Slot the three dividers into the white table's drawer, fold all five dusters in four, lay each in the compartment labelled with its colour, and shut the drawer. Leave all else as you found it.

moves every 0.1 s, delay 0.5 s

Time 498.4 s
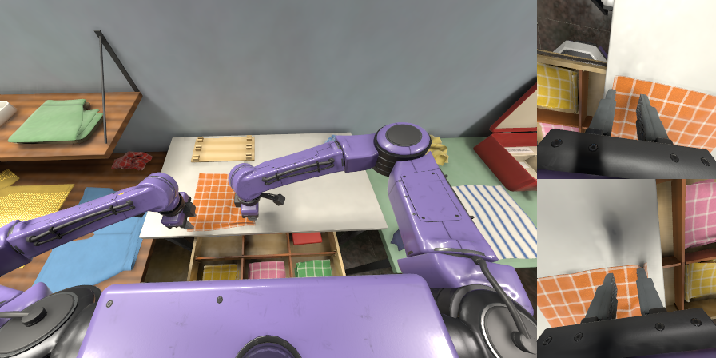C558 R489650308500600500499500400031e570571311 L435650299500600500496500600031e369580250

R544490541500520500500 L507492505
R544490541500520500500 L507491506
R544490541500521500500e525495488 L507491506
R544490540500521500500e520497490 L507491506
R544490540500521500500e519499490 L506492506
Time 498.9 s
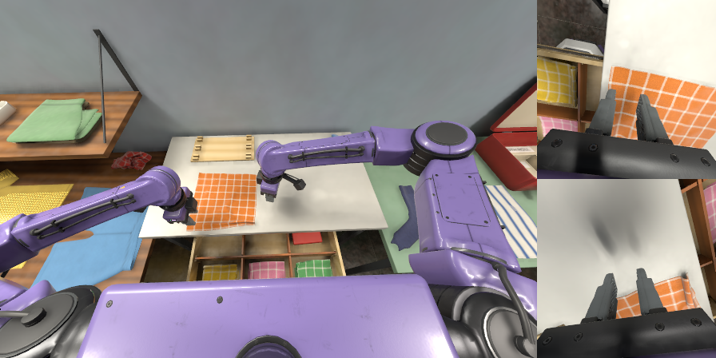C558 R506645323500600500472500404031e585568308 L437646301500600500497500600031e369581253

R544490541500520500500 L507491505
R544490541500520500500 L506492505
R544490541500520499500 L507491505
R544490540500521499500 L507491506
R544490541501521499500e505500497 L506491506
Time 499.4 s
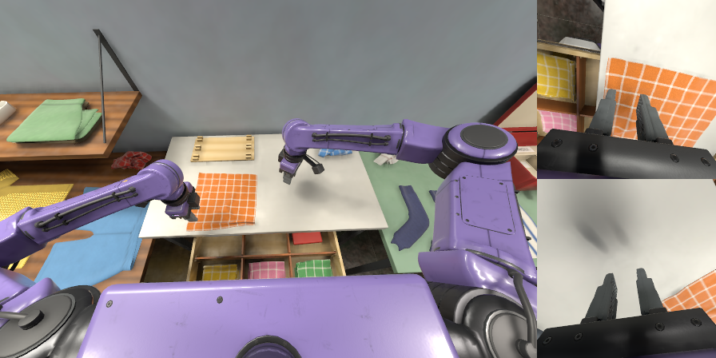C558 R524641341500600500445500417031e597565302 L440642304500600500497500600031e371582257

R544490540501521500500 L507492505
R544490541501520500500 L506492506
R544490540500520500500 L507491506
R544490541500520500500 L507491505
R544490541500521500500 L506491505
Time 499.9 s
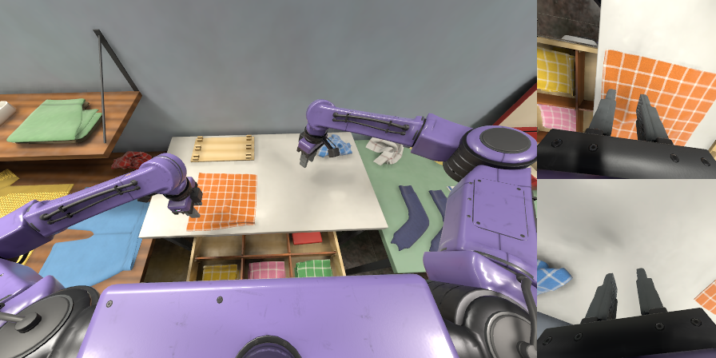C558 R539637355500600500426500433031e600564300 L442639306500600500496500600031e372583260

R544490541501521499500e485504509 L506492505
R544490540501521499500e481507511 L507492505
R541490538501519500500 L506492506
R531493528501514500500 L505494504
hold
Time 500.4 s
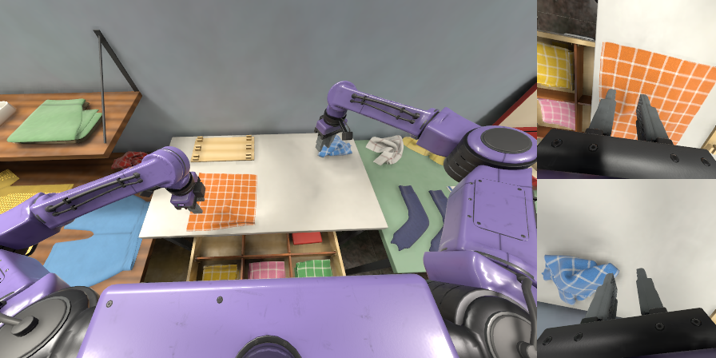C558 R558633372500600500409499458031e599564301 L445635308500600500496500600031e374583265

L501498500
hold
R500499500
L500500500
hold
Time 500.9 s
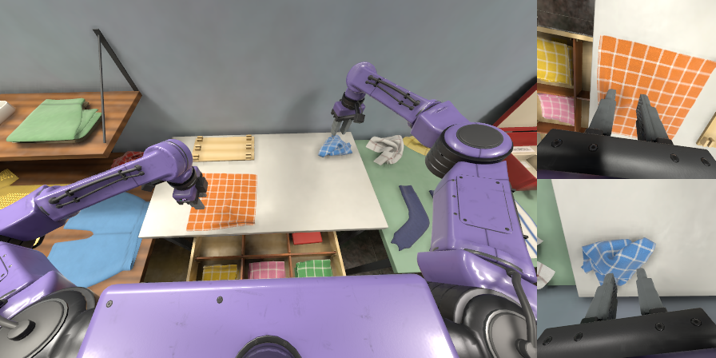C558 R574630386499600500402499482031e592566305 L447632310500600500496500600031e375583268

hold
R497504498500493500500
R493508496500486500500
R490512494500480500500
R489514493500477500500
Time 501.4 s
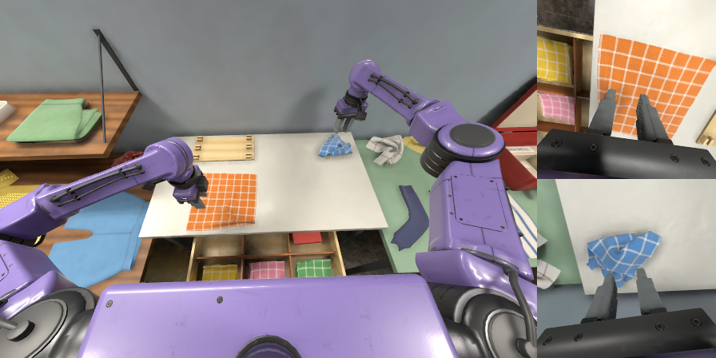C558 R575629387500600501401500483031e592566305 L447632310500600500496500600031e375582268

R489514492500476500500
R489514492500476500503
R489514492500476500500
R489514492500476500500e504509499
R489514492500476500500e504509499
